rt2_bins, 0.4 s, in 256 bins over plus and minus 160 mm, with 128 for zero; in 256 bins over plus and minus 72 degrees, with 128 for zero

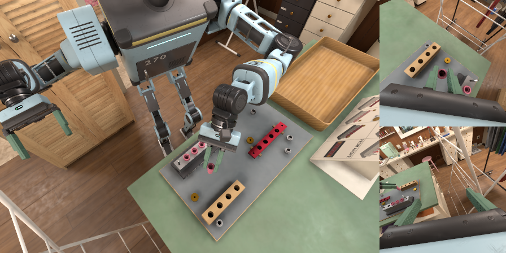R 363 -457 249, 87 12 -48, 9 -99 -8, 110. L 597 -73 139, 44 -50 -74, -75 -66 0, 22. Base. Camera 761 -202 702, -48 20 -85, 46 89 -5

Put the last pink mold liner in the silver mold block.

0 128 128 128 128 128 128 0 63 164 130 128 128 111 254 128 128 128
